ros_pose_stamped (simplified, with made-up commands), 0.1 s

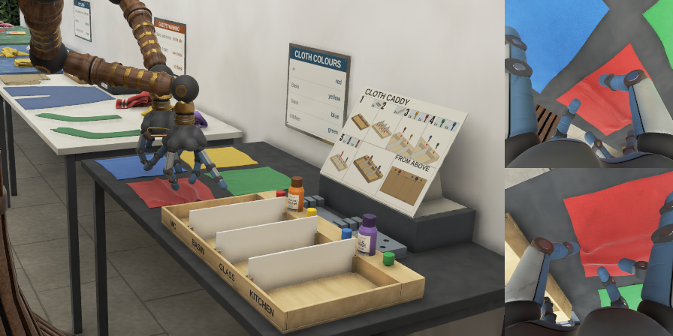R 500 -108 886, 0 0 -100, 88 47 0, 58, tips 0 -39 179, 146 0 158, 0 38 179, -145 0 159. L 511 100 886, 0 0 -100, 100 -1 0, 58, tips 0 39 179, 140 0 163, 0 -38 179, -146 0 157. Base. Camera -299 -1901 1521, 48 83 -29, 87 -49 3
right_pose: {position: {x: 0.5000, y: -0.1075, z: 0.8856}, orientation: {x: -0.515, y: -0.857, z: 0.001, w: 0.002}}
right_gripper: {position: 0.0575}
right_thumb: {thumb_x: 0.0000, thumb_y: -0.0386, thumb_z: 0.1788}
right_index: {index_x: 0.1457, index_y: 0.0000, index_z: 0.1579}
right_middle: {middle_x: 0.0001, middle_y: 0.0385, middle_z: 0.1789}
right_ring: {ring_x: -0.1449, ring_y: -0.0003, ring_z: 0.1586}
left_pose: {position: {x: 0.5111, y: 0.1003, z: 0.8861}, orientation: {x: 0.711, y: 0.703, z: 0.001, w: 0.001}}
left_gripper: {position: 0.0578}
left_thumb: {thumb_x: 0.0000, thumb_y: 0.0389, thumb_z: 0.1790}
left_index: {index_x: 0.1398, index_y: -0.0003, index_z: 0.1629}
left_middle: {middle_x: -0.0001, middle_y: -0.0385, middle_z: 0.1787}
left_ring: {ring_x: -0.1459, ring_y: 0.0000, ring_z: 0.1574}
base: {forward: 0.0000, left: 0.0000, turn_left: 0.000}

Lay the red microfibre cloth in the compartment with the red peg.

right_pose: {position: {x: 0.5005, y: -0.1002, z: 0.8720}, orientation: {x: -0.515, y: -0.857, z: 0.001, w: 0.002}}
right_gripper: {position: 0.0581}
right_thumb: {thumb_x: 0.0000, thumb_y: -0.0386, thumb_z: 0.1789}
right_index: {index_x: 0.1468, index_y: 0.0000, index_z: 0.1575}
right_middle: {middle_x: 0.0001, middle_y: 0.0389, middle_z: 0.1790}
right_ring: {ring_x: -0.1464, ring_y: -0.0003, ring_z: 0.1578}
left_pose: {position: {x: 0.5112, y: 0.0932, z: 0.8724}, orientation: {x: 0.711, y: 0.703, z: -0.001, w: -0.003}}
left_gripper: {position: 0.0579}
left_thumb: {thumb_x: 0.0000, thumb_y: 0.0387, thumb_z: 0.1789}
left_index: {index_x: 0.1455, index_y: -0.0003, index_z: 0.1572}
left_middle: {middle_x: 0.0000, middle_y: -0.0386, middle_z: 0.1785}
left_ring: {ring_x: -0.1456, ring_y: 0.0000, ring_z: 0.1573}
